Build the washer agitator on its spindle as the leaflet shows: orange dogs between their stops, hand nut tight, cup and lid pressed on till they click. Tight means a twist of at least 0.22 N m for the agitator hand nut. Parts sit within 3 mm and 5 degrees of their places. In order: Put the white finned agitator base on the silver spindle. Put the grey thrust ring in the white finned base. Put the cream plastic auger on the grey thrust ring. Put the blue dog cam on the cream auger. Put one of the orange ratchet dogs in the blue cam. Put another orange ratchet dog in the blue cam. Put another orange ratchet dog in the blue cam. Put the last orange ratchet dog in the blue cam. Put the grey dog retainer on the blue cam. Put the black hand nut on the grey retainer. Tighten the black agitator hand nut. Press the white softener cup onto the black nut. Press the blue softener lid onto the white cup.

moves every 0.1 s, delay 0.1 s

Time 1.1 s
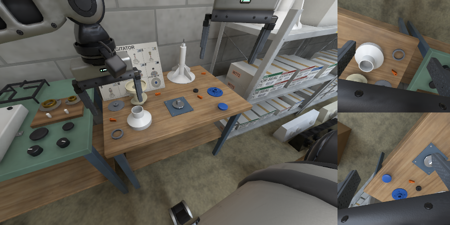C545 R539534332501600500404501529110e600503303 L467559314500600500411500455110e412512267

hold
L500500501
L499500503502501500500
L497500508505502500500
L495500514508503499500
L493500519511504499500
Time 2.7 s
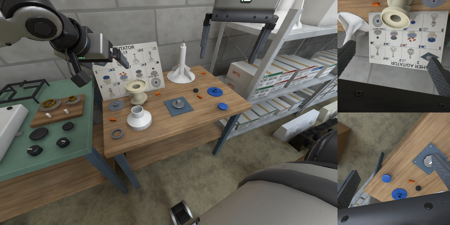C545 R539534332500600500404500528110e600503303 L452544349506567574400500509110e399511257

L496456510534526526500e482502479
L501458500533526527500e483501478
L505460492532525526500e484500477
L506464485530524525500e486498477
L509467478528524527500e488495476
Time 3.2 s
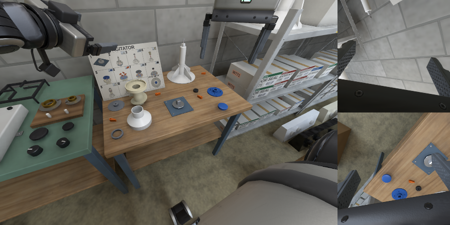C545 R539534332500600500404500528110e600503303 L451521353529520594426442535110e390511245

L512474470528525531500e490494476
L514485464526524534500
L512498462523523536500
L508509461521522538500
L503520461518521539500e494496478
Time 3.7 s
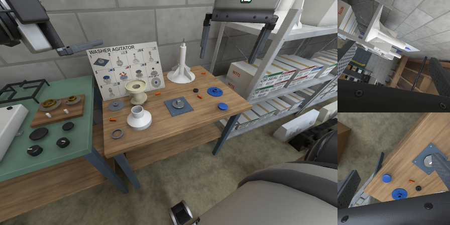C545 R539534332500600500404500528110e600503303 L457510336564504577489402515110e384507232

L496529462514520539500e494498479
L488536464511519538500
L480539467508518537500
L474541469505516537500e497498481
L468540471503513535500e497501482
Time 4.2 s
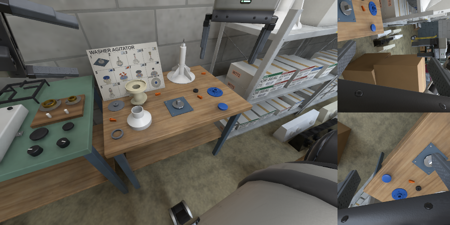C545 R539534332500600500404500528110e600503303 L453526316574539555556420480110e381506220

L462537474501511533500e498500483
L460532476499510531500e499499485
L459528479498509528500e499500487
L459524481497507526500e499501488
L462519482497505523500
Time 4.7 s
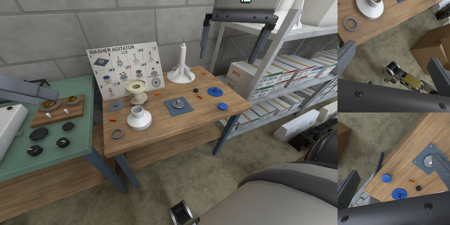C545 R539534332500600500404500528110e600503303 L435544303552573544585461464110e380506211

L466514484497503520500
L470510487497503516500
L474508489497502513500
L480506492497501511500
L487503494498501508500
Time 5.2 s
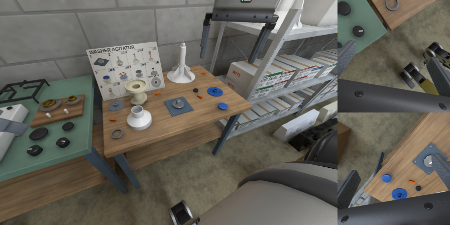C545 R539534332500600500404500528110e600503303 L414553294523591536590494458110e380507205

L493501497499500504500
L497501499
hold
L500500500
hold
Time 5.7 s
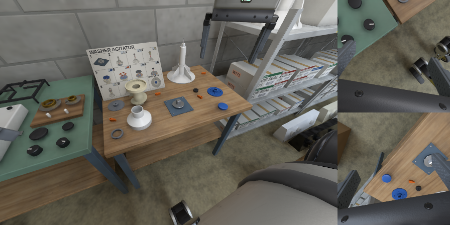C545 R539534332500600500404500528110e600503303 L410554292516593534590500457110e380507205

hold
B500500496
B500500488
B500500478
B500500470
L501500501 B500500462
R501500500 B500500454
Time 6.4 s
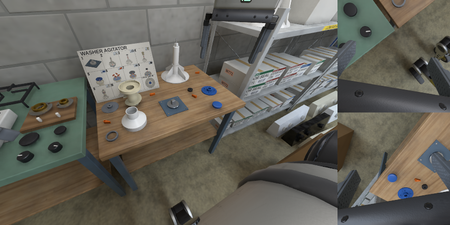C545 R539534332500600500404500528110e600503303 L410554292516593534590500457110e380507205

B500500447
B500500440
L500500500500501500500 B500500435
B500500430
B500500426
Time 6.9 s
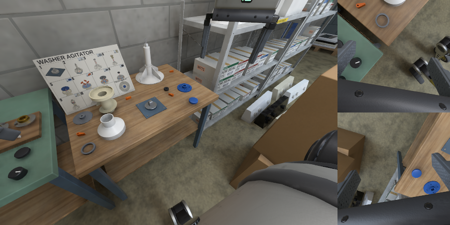C545 R539534332500600500404500528110e600503303 L411554292516593534590500457110e380506205

R501500499 B500500422
B500500420
B500500418
B500500418
B500500419
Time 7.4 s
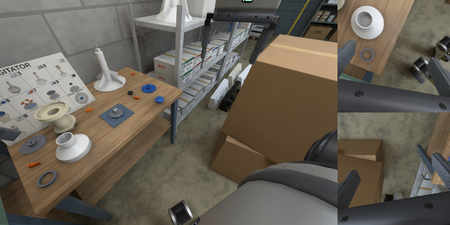C545 R539534332500600500404500528110e601503303 L411554292516593534590500457110e380506205

B500500420
B500500423
B500500426
B500500431
B500500436
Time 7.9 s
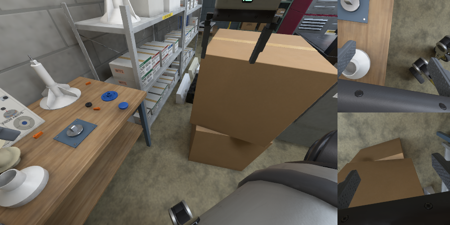C545 R539534332500600500404500528110e601503303 L411554292516593534590500457110e380506205

R499500500 B500500442
B500500448
B500500456
B500500464
B500500472
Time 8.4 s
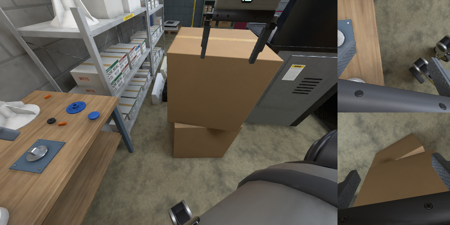C545 R539534332500600500404500528110e600503303 L411554292516593534590500457110e380506205

B500500480
R499500501 B500500489
L499500499500499500500 B502500496
R499500500 B509500500
B519500501
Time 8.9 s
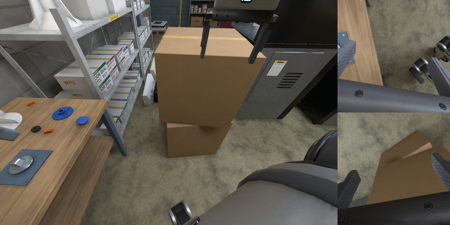C545 R539534332500600500404500528110e600503303 L410554292516593534590500457110e380507205

R499501501500500500500 B531500500
B541500499
B549500499
R500500501 B555500500
B561500500
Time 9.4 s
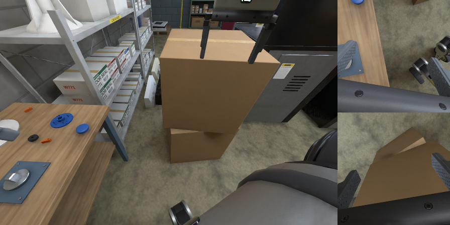C545 R539534332500600500404500528110e599503306 L410554292516593534590500457110e378507207

B565500500
B567500499
B566500499
R500500500 B564500500
B561500500
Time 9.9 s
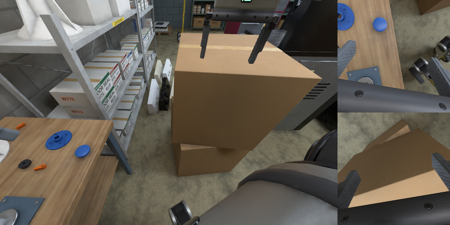C545 R539534332500600500404500528110e600503303 L410554292516593534590500457110e380507205

B556500500
B549500499
B540500500
B531500500
B521500500
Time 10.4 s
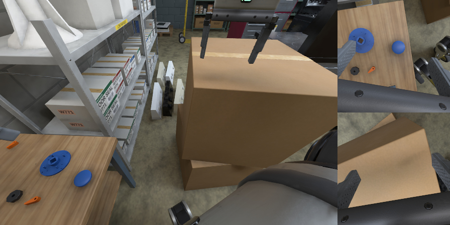C545 R539534332500600500404500528110e600503303 L410554292516593534590500457110e380507204

B510500500
B502500502
B499500507
B499500513
B500500519
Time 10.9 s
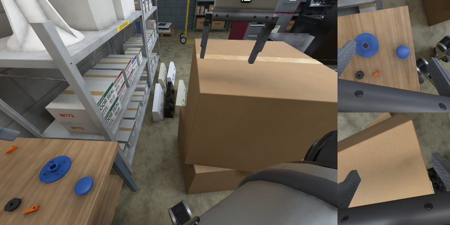C545 R539534332500600500404500528110e600503303 L410554292516593534590500457110e380507204

B501500526
R499500500 B501500532
L499500499 B500500538
B500500543
B500500549
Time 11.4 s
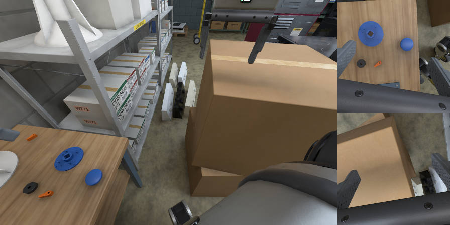C545 R539534332500600500404500528110e600503303 L410554292516593534590500457110e380507204

B500500554
B500500559
B500500563
R499500500 B500500567
B500500570
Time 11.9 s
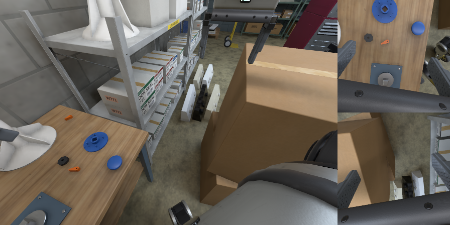C545 R539534332500600500404500528110e600503303 L410554292516593534590500457110e380507204

B500500574
B500500577
B500500580
B500500582
B500500583
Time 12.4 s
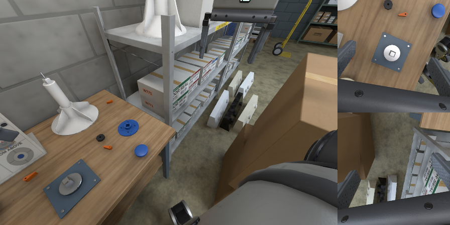C545 R538534332500600500404500528110e600502303 L410554292516593534590500457110e380507204

B500500584
L500500499 B500500584
B500500585
B500500585
B500500584
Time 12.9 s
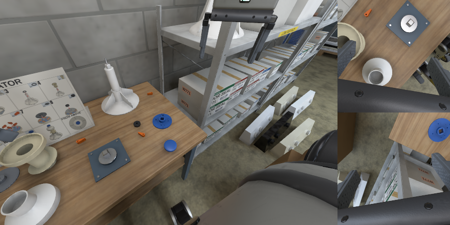C545 R538534332500600500404500528110e600502303 L410554292516593534590500457110e380507204

B500500582
B500500580
B500500578
B500500576
B500500573
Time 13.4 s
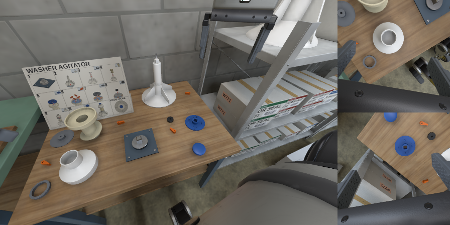C545 R538534332500600500404500528110e600502303 L410554291516593534590500457110e380507204

L500500501 B500500569
B500500565
B500500561
B500500556
B500500551
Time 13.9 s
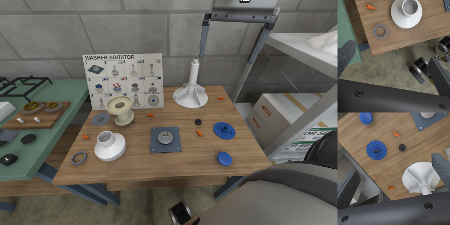C545 R538534332500600500404500528110e600502303 L410554292516593534590500457110e380507204

R501500500 B500500546
B500500541
B500500535
B500500529
B500500522
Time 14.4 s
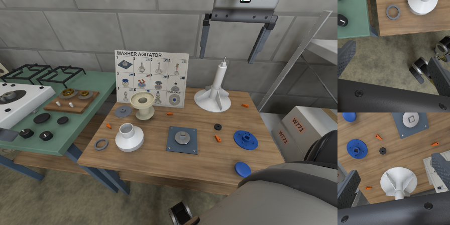C545 R539534332500600500404500528110e600503303 L410554292516593534590500457110e380507204

L501500501 B500500516
R501500500 B500500510
hold
hold
hold
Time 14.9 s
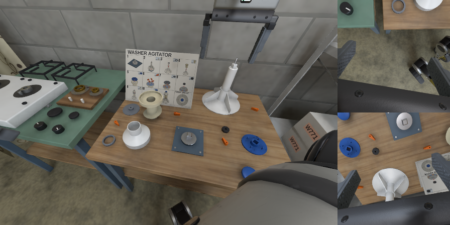C545 R539534332500600500404500528110e600503303 L410554292516593534590500457110e380507205

hold
R510504515499509500460
R520509531498519501500
R527512542497529502500
R530511545496536502500
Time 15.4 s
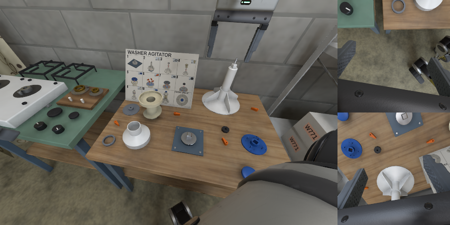C545 R543536339499600499409500541071e601505303 L410554292516593534590500457110e380507205

R529510544496540503500e499503503
R526510542497543504500e498500502
R524508539499545504500
R522507537499545504500
R521508537499544505500
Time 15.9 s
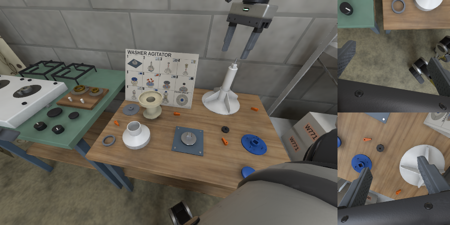C545 R558541361490599496462500592070e600507305 L410554292516593534590500457110e380507205

R522509538501544505500
R524511541502545505500e495508508
R526513544502544505500e491509512
R528518548503540504500
R529520549503536503500
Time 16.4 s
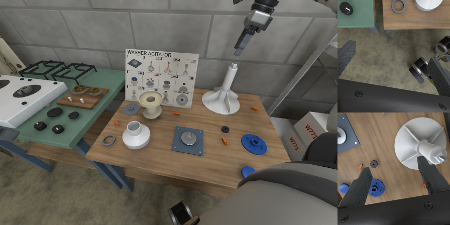C545 R569546380481598506535501594070e597510310 L410553292516593534590500457110e380507205

R526519542503528502500
R520516533503519501500
R511509519502510500500
hold
hold
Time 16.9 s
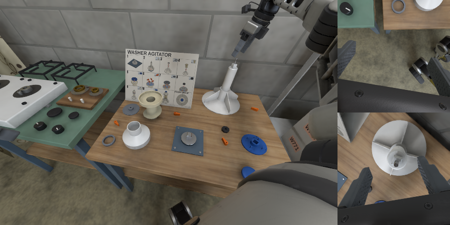C545 R583556401484597519578501563070e584513320 L410554292516593534590500457110e380507205

R499500500501500500500
hold
R500500500
R500502501
R500515501
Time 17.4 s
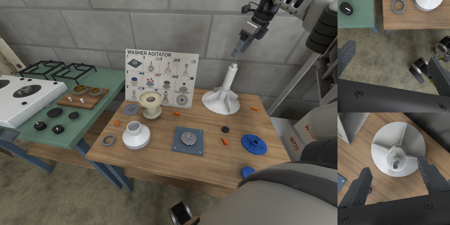C545 R583556402484597520578500563070e585513319 L410554292516593534590500457110e380507205

R501529501500500501500
R501537500
R500538500
R500536500
R500532500
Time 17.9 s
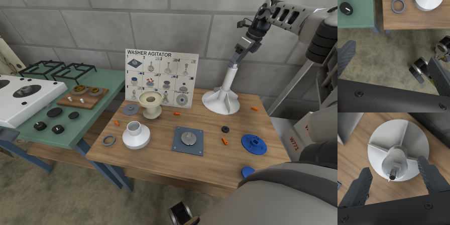C545 R583571402483596520578500563070e588519319 L410554292516593534590500457110e380507205

R500520500
hold
hold
hold
R500500500500500500460
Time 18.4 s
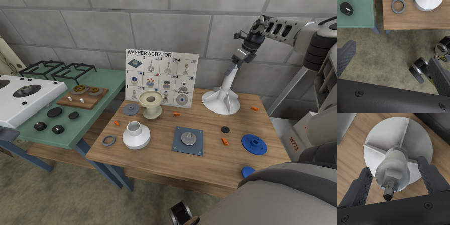C545 R583579402483596520578500563070e589523319 L410554292516593534590500457110e380507205

R500500500500500500460
R500500500500500500460
R500500500500500500490
R500497500500500500490
R500485499500500500490
R498468497500498500500
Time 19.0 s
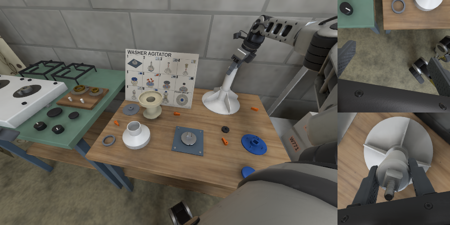C545 R583579402483596520578500563043e589523319 L410554292516593534590500457110e380507205

R489452489501493500500
R480444479501488500500e515477485
R472448468501484501500e521481480
R465458459500481502500e523490478
R461469452500479501500e523498479
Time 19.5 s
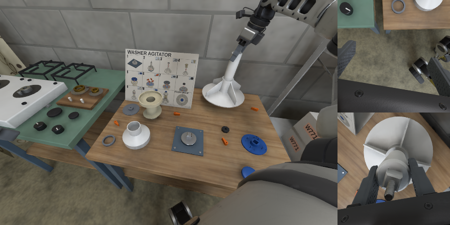C545 R576557393481597517567500574044e595514313 L410554292516593534590500457110e380507205

R458475449500477501500
R456482447500475501500
R455488446499475501500
R455494446499474500500
R455499446500474500500
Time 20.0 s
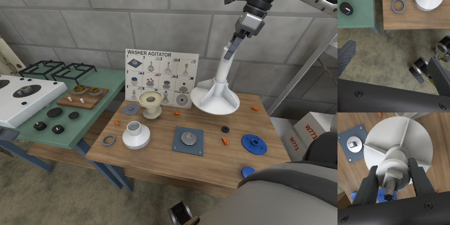C545 R553546366475597508530500596043e604515304 L410554292516593534590500457110e380507205

R455506446500475501500e502498497
R457513447499476501500
R460523450499477500500
R465533457499479500500
R477536471499485500500
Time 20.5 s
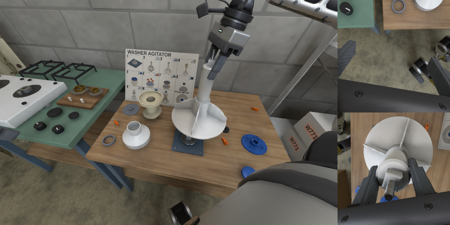C545 R530552339474597496484499599043e604515304 L410553292516593534590500457110e380507205

R489533485499491500500
R497519494499495500500
R499505498
hold
R500499500
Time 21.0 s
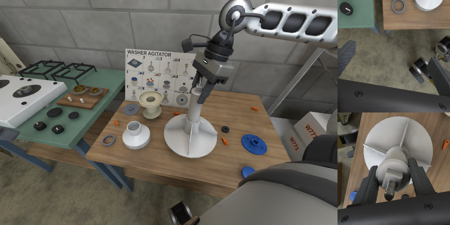C545 R524565330475597491468500595043e603517306 L410553292516593534590500457110e380507205

hold
R501504500
R500509500
R500514500500501500500
R500517500
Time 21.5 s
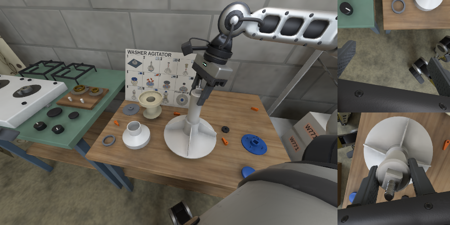C545 R524568331475597492468500595043e603518306 L410553292516593534590500457110e380507205

R501516500e500501500
R501512500
R500505500
hold
hold
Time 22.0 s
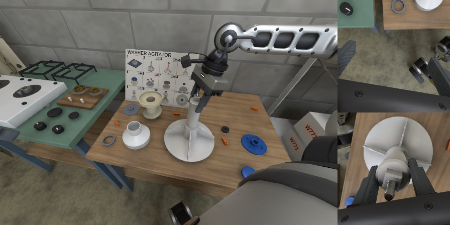C545 R524575331475596492469500595043e604519306 L410554292516593534590500457110e380507205

R500502500500499500523
hold
hold
hold
R500498499
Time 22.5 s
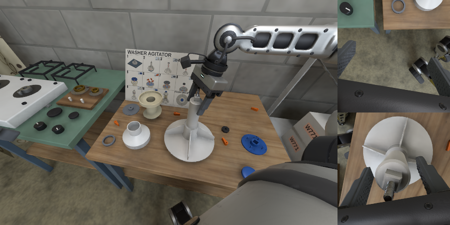C545 R524576331475597492468500595066e603519306 L410554292516593534590500457110e380507205

R500485500
R500471500
R500464500
R500462500
R500464500
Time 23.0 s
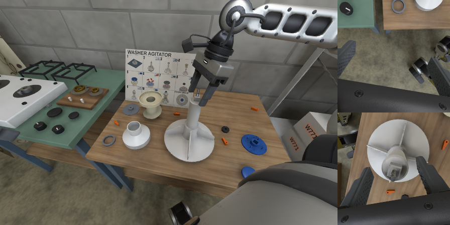C545 R524563331475596492468500595066e603517306 L410554292516593534590500457110e380507205

R500469500
R500482500e498491499
hold
hold
hold
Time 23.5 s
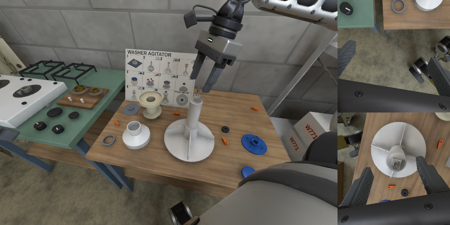C545 R524552331475596492468500595066e602513306 L410553292516593534590500457110e380507205

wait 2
Le497508501
Le495515503
Le495517504
Le495518503
Le496517504
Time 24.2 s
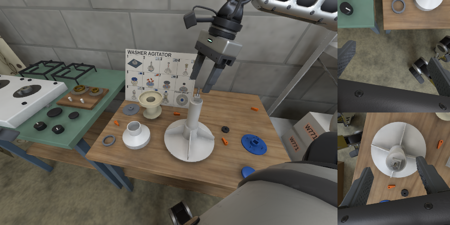C545 R524553331475597492468500595066e602513306 L410554292516593534590500457110e378512206

Le496518504
Le497517506
Le497517504
Le498516506
Le498516505
